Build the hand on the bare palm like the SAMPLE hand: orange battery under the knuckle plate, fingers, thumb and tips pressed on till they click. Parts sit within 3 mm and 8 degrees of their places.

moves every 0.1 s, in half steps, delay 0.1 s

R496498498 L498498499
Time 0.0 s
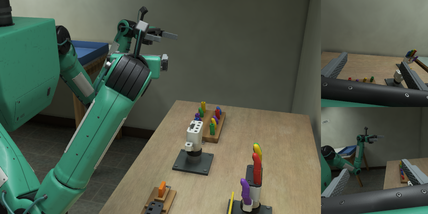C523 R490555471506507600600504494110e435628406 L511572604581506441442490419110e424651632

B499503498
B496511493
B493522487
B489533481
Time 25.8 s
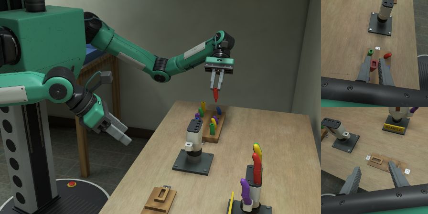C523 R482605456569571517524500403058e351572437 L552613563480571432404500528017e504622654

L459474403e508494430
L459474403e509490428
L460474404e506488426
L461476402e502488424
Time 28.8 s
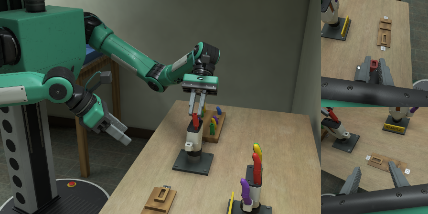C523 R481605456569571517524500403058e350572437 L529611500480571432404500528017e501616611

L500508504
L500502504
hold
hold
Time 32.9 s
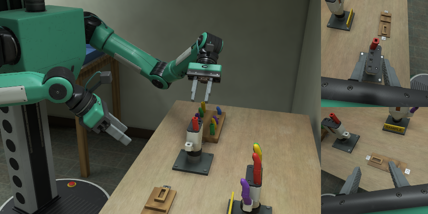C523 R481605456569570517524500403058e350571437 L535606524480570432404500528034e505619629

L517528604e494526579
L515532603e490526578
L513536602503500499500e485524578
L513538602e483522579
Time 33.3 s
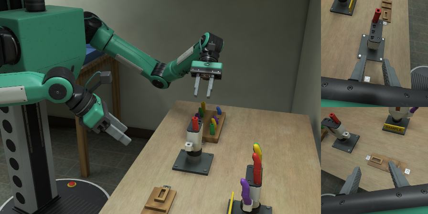C523 R481605456569571517524500403058e350572437 L540613546480571432404500528034e502625647

L513536602e481518578
L512536604e477516576
L513534602
L513534602
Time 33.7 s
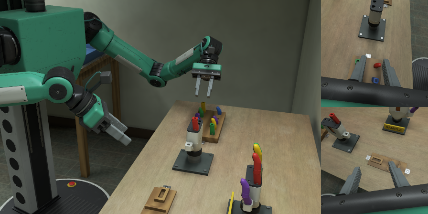C523 R481605456569571517524500403058e350572437 L543621567481571433404500528034e497629665

L513536602
L513536602
L513536602e470502561
L514538601e470502556
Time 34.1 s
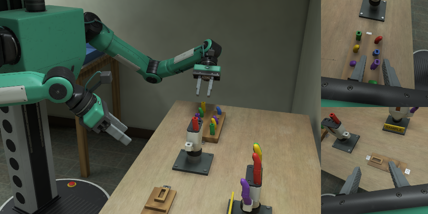C523 R481605456569571517524500403058e350572437 L547630592481571433404500528034e491630681

L510546583e473502547
L508554557503500499500e478506529
L504550531
L502540513
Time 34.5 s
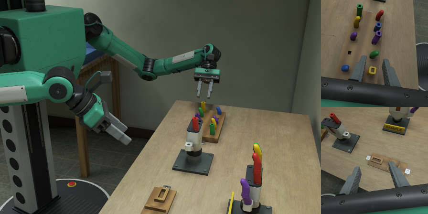C523 R481605456569571517524500403058e351572437 L549639605481572433404500528034e485631689

L500524504
hold
L498500499
L498498499
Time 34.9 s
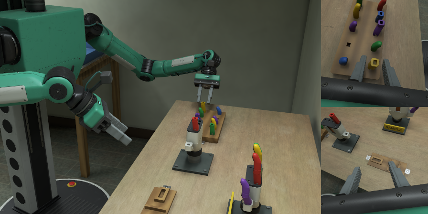C523 R482605456569571517524500403058e351572437 L549644606481572433404500528034e484632689

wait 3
L498498499
hold
hold
L497498501500500500466
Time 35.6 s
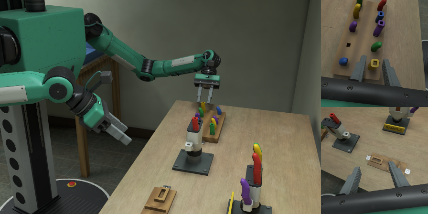C523 R481605456569571517524500403058e351572437 L549644605481572433404500528034e484632689

hold
hold
hold
hold
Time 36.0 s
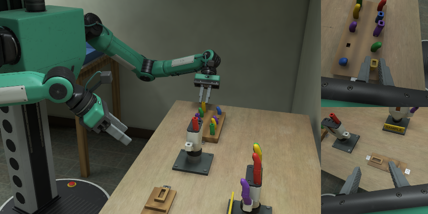C523 R481605456569571517524500403058e351572437 L549644605481572433404500528017e484632689

L497486501
L497466501
L500440500
L498416499
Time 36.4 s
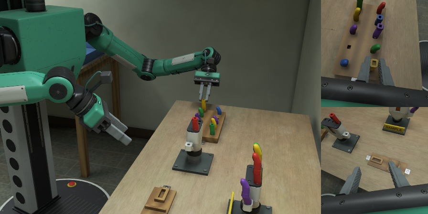C523 R481605456569571517524500403058e351572437 L549637605481572433404500528017e486629689

L496406486e534474479
L494406465e539478464
L490422438e541484449
L484446415e538492437
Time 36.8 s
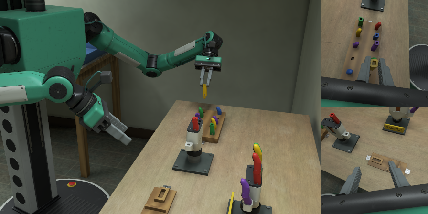C523 R481605456569571517524500403058e351572437 L548619598481572434404500528017e494624683

L484466403e533498429
L484476398e529502425
L482480398
L482480398
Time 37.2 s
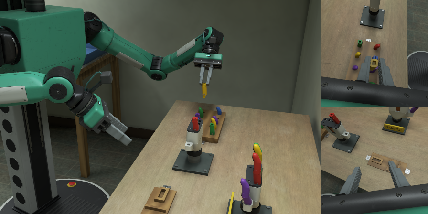C523 R482605456569571517524500403058e351572437 L545613576480572434404500528017e500624668

L482480398498500499500
L482480398e518492415
L483480396e516490411
L485480397e515486413
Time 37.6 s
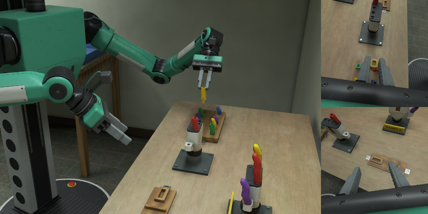C523 R481605456569571517524500403058e351571437 L541609553480572434404500528017e504622650

L484482398e511482415
L481482399e507480415
L478486400e503480418
L478492402e499482420
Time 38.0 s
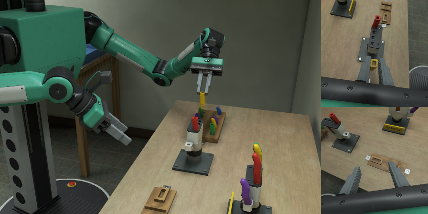C523 R481605456569571517524500403058e350571437 L537606531480572434404500528017e506618632

L478496414e496486432
L480498435e494490447
L488500464
L495498488
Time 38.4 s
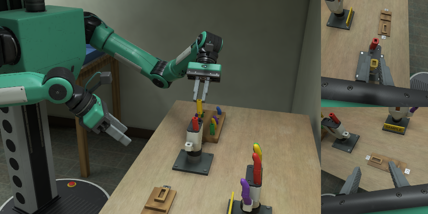C523 R481605456569571517524500403058e350572437 L533606516481572434404500528017e505616621

hold
hold
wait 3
L500498504
hold
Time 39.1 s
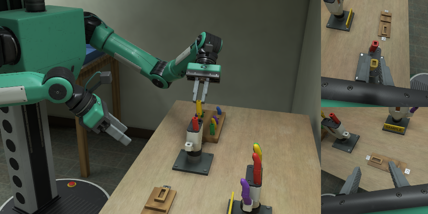C523 R481605456569571517524500403058e350572437 L533606516481572433404500528017e505616621

L500498504
hold
hold
L493500483
L488502464499500497500
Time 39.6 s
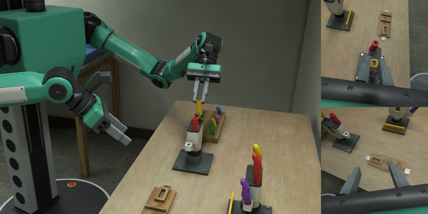C523 R481605456569571517524500403058e350572437 L533606515481572433404500528017e505615620

L486504458498500495500
L490506468
L494504481
L497504494
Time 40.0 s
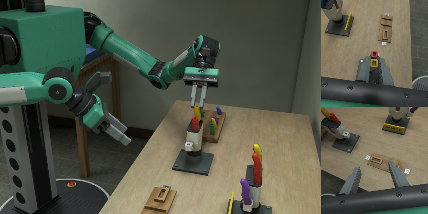C523 R481605456569571517524500403058e350572437 L531607507482572433404502528017e504615615

L499508502
L498512504
L500512504
L501512503
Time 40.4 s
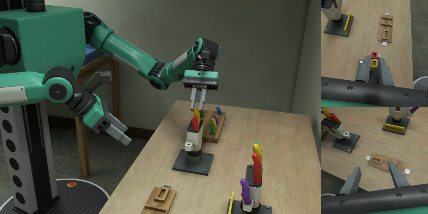C523 R481605456569571517524500403058e350572437 L531610507482572433404503528017e503616616

L501508503
hold
hold
hold
L498506504
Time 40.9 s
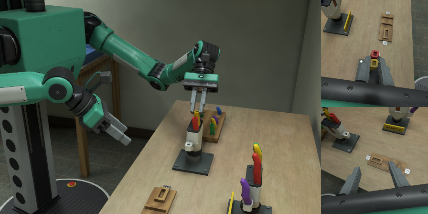C523 R481605456569571517524500403058e350572437 L531611507482572433404502528017e503617616

L500516504
L500518504
L501520503501500498500
L501526503
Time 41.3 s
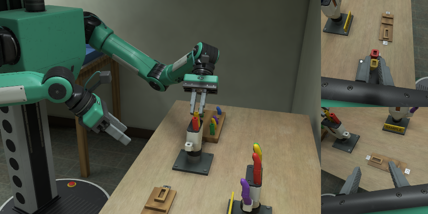C523 R481605456569570517524500403058e350572437 L531612507483571432404504528017e502618617

L501530503
hold
hold
hold
L501522503e493506492
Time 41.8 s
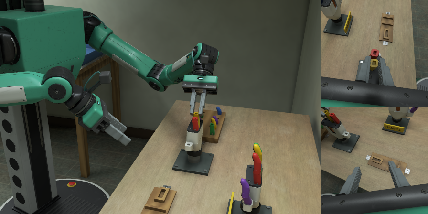C523 R481605456569570517524500403058e351572437 L531613507483570431404504528017e502618617

L501514503
L501504503
L501496503
L500494504
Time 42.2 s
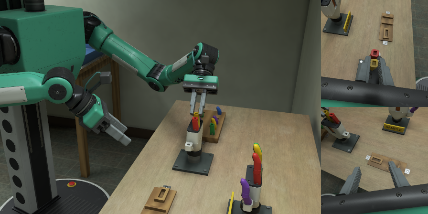C523 R481605456569571517524500403058e351572437 L531613506482572432404503529017e502618616

L500492504
hold
hold
L498498504500500500500
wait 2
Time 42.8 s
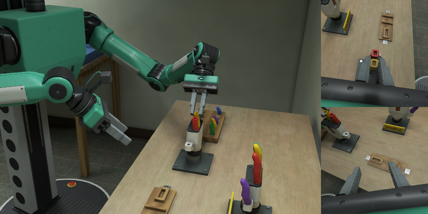C523 R481605456569571517524500403058e350571437 L531613506482572433404503528017e502617616

hold
L498498504500500500517
hold
hold
hold
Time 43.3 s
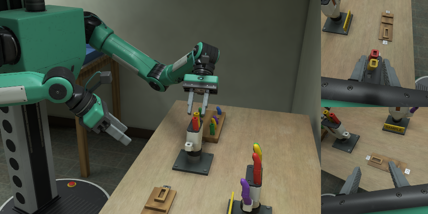C523 R481605456569571517524500403058e350571437 L531613507482572433404503528034e502617616

L500498504
L504484514
L507466529
L514460555
L521464579
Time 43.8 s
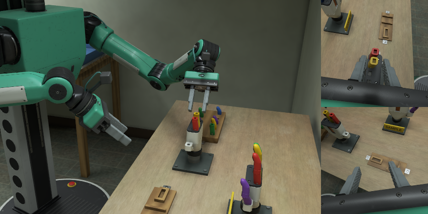C523 R481605456569571517524500403058e350571437 L532608510482572433404502528034e504616620

L530488593e510508558
L533516595502500501500e503518563
L535548587e496528563
L536566578501500503500e490530561
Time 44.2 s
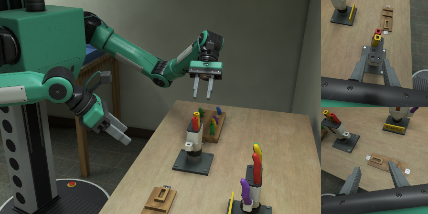C523 R481605456569571517524500403058e350572437 L539608529482572433404502528034e505619634

L537576572e486530556
L536576569502500501500e484526551
L535578566e484524546
L534580564502500501500e485522542
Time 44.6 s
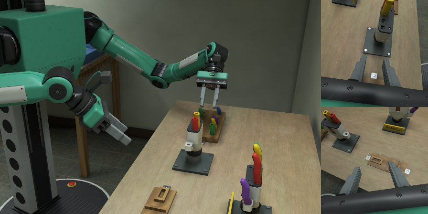C523 R481605456569571517524500403058e350571437 L547625544481573434404501528034e502626646

L526576550e484520530
L514570530e485520515
L505556512
L500540504
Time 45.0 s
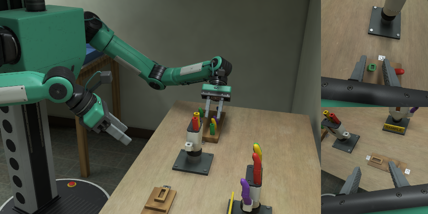C523 R481605456569571517524500403058e350572437 L552641553481573434404500528034e498630651

L499518502
L499506502
hold
hold
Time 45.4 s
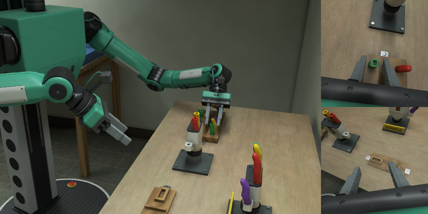C523 R481605456569571517524500403058e350571437 L552645553481573434404500528034e498631652

hold
hold
hold
L498498499
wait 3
L498498504500500500466
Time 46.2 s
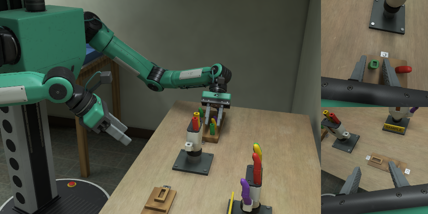C523 R481605456569571517524500403058e350571437 L552645553481573434404500528034e498631651

hold
L499498502
hold
L499490502
